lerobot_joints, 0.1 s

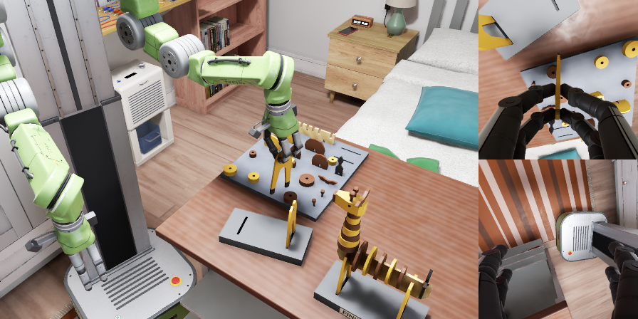R joints 3 -32 86 34 136 126 -47, 396 -193 89, -23 0 -97, -97 1 23, 126, tips 18 -74 147, 18 74 147, -18 74 147, -18 -74 147. L joints 10 -13 79 40 37 -131 31, 509 340 185, -1 17 -99, -100 7 2, 0, tips 18 7 146, 18 -9 146, -18 -9 146, -18 8 146. Torso joints 821. Base. Camera 1124 -289 855, -62 48 -62, 63 77 -3
{"right_j1.pos": 3.3, "right_j2.pos": -31.8, "right_j3.pos": 86.0, "right_j4.pos": 33.5, "right_j5.pos": 136.2, "right_j6.pos": 125.9, "right_j7.pos": -47.4, "right_grip.pos": 100, "right_thumb_x.pos": 18.4, "right_thumb_y.pos": -73.9, "right_thumb_z.pos": 146.6, "right_index_x.pos": 18.4, "right_index_y.pos": 73.7, "right_index_z.pos": 146.7, "right_middle_x.pos": -18.4, "right_middle_y.pos": 73.7, "right_middle_z.pos": 146.7, "right_ring_x.pos": -18.4, "right_ring_y.pos": -73.7, "right_ring_z.pos": 146.6, "left_j1.pos": 9.6, "left_j2.pos": -12.7, "left_j3.pos": 78.6, "left_j4.pos": 40.1, "left_j5.pos": 36.5, "left_j6.pos": -131.2, "left_j7.pos": 31.1, "left_grip.pos": 0, "left_thumb_x.pos": 18.5, "left_thumb_y.pos": 7.3, "left_thumb_z.pos": 146.4, "left_index_x.pos": 18.4, "left_index_y.pos": -8.9, "left_index_z.pos": 146.4, "left_middle_x.pos": -18.4, "left_middle_y.pos": -8.7, "left_middle_z.pos": 146.1, "left_ring_x.pos": -18.4, "left_ring_y.pos": 7.6, "left_ring_z.pos": 146.1, "t1.pos": 821.3, "forward.pos": 0.0, "left.pos": 0.0, "turn_left.pos": 0.0}

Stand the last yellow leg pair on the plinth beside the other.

{"right_j1.pos": 3.3, "right_j2.pos": -31.8, "right_j3.pos": 86.0, "right_j4.pos": 33.6, "right_j5.pos": 136.2, "right_j6.pos": 125.9, "right_j7.pos": -47.4, "right_grip.pos": 100, "right_thumb_x.pos": 18.4, "right_thumb_y.pos": -73.8, "right_thumb_z.pos": 146.7, "right_index_x.pos": 18.4, "right_index_y.pos": 73.6, "right_index_z.pos": 146.7, "right_middle_x.pos": -18.4, "right_middle_y.pos": 73.6, "right_middle_z.pos": 146.7, "right_ring_x.pos": -18.4, "right_ring_y.pos": -73.2, "right_ring_z.pos": 147.2, "left_j1.pos": 3.4, "left_j2.pos": -12.0, "left_j3.pos": 80.9, "left_j4.pos": 34.4, "left_j5.pos": 36.4, "left_j6.pos": -132.1, "left_j7.pos": 48.0, "left_grip.pos": 0, "left_thumb_x.pos": 18.4, "left_thumb_y.pos": -4.5, "left_thumb_z.pos": 140.9, "left_index_x.pos": 18.4, "left_index_y.pos": 8.1, "left_index_z.pos": 138.1, "left_middle_x.pos": -18.4, "left_middle_y.pos": 7.3, "left_middle_z.pos": 138.9, "left_ring_x.pos": -18.4, "left_ring_y.pos": -8.5, "left_ring_z.pos": 138.1, "t1.pos": 821.3, "forward.pos": 0.0, "left.pos": 0.0, "turn_left.pos": 0.0}
